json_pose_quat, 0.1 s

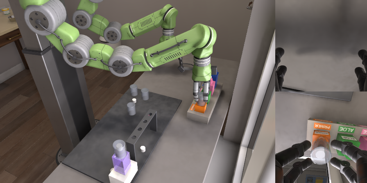R 647 -84 865, 10 1 -99, -1 100 1, 34, tips 19 -25 146, 18 25 147, -18 25 146, -18 -25 147. L 427 233 818, 3 -17 -99, 99 17 0, 126, tips 18 74 147, 18 -74 147, -18 -74 147, -18 74 147. Base. Camera 687 -863 1453, -31 74 -59, 94 34 -6
{"right": {"position": [0.647, -0.084, 0.865], "rotation": [0.050, -0.005, 0.999, 0.003], "gripper": 0.034, "thumb": [0.019, -0.025, 0.146], "index": [0.018, 0.025, 0.147], "middle": [-0.018, 0.025, 0.146], "ring": [-0.018, -0.025, 0.147]}, "left": {"position": [0.427, 0.233, 0.818], "rotation": [0.066, 0.641, 0.763, -0.055], "gripper": 0.126, "thumb": [0.018, 0.074, 0.147], "index": [0.018, -0.074, 0.147], "middle": [-0.018, -0.074, 0.147], "ring": [-0.018, 0.074, 0.147]}, "base": [0.000, 0.000, 0.000]}

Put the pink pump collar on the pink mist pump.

{"right": {"position": [0.647, -0.084, 0.868], "rotation": [0.050, -0.007, 0.999, 0.003], "ring": [-0.018, -0.026, 0.146]}}
